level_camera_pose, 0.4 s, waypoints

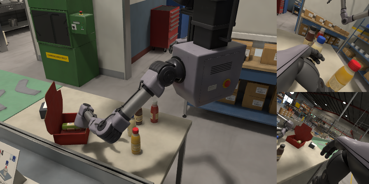R 262 565 1578, -43 89 -14, -89 -44 -9, 60, tips 15 9 124, 24 84 125, 5 84 125, -14 84 122, -36 85 110. L -117 844 1050, 77 48 -41, -45 -5 -89, 80, tips 15 1 124, 25 -94 126, 5 -95 125, -15 -94 122, -38 -93 108. Base. Camera 966, 0 49 87, 100 1 0
R566641644457589486411456491060t500500500i500500500m500500500r500500500l500500500 L471711512577548459455495411080t500500500i500500500m500500500r500500500l500500500 B500500500

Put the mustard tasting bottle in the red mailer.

L479712509584535457455500411081t500499500l500500501
